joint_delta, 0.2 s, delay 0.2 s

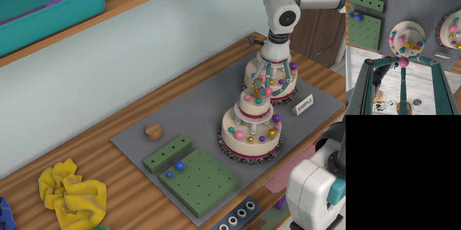R joints 145 55 -113 117 -56 95 -18, 362 -184 305, 0 1 -100, -25 -97 -1, 29, tips 0 -21 199, 19 10 200, -18 10 199. Torso joints 313. Camera -177 645 1158, 56 -44 -71, -65 -76 -4

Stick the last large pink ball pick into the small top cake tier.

R497537494477473534441485t500503499i495497498m506497498
